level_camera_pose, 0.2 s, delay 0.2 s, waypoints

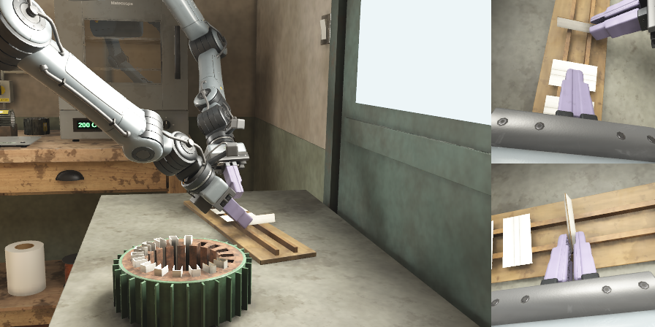R -2 309 1053, 65 71 29, 40 0 -91, 9. L -16 277 1172, 30 71 -64, -91 1 -41, 0. Base. Camera 353, 0 18 98, 100 -1 0
R500577513565571529540500409009 L496569543530571436409501459000 B500500500

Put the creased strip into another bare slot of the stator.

R497560506565571525515520403007
